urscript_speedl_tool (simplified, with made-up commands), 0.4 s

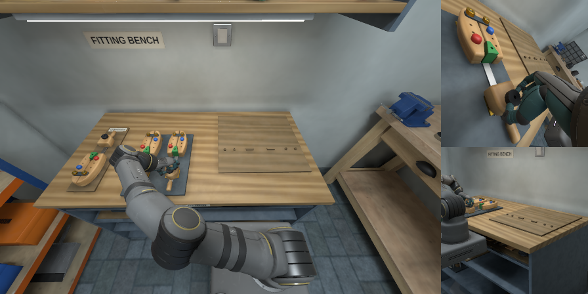R -215 569 349, 0 100 0, 86 0 50, 14, tips 14 20 91, 14 57 92, 5 37 53. Base. Head 0 49. Camera 624, 0 76 65, 100 0 0

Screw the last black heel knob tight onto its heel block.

speedl(in_tool([0.002, -0.001, 0.000, 0.01, -0.02, -0.03]), a=5)
rq_move(206)
set_thumb([-0.001, -0.016, 0.007])
set_index([-0.004, 0.022, 0.009])
set_middle([0.000, 0.000, 0.000])
set_base([0.000, 0.000, 0.000])
set_head([0.00, 0.00])
